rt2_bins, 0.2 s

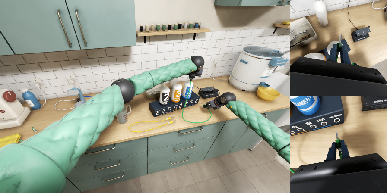R 936 -404 77, 53 29 -80, 47 -88 0, 15. L 1039 -266 274, 59 -12 -80, -21 -98 0, 13. Base. Head 6 38. Camera 155 -2 754, 78 9 -62, 10 -99 -1

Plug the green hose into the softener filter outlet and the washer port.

0 140 130 118 128 128 128 255 130 128 120 128 128 128 255 128 128 128 128 128
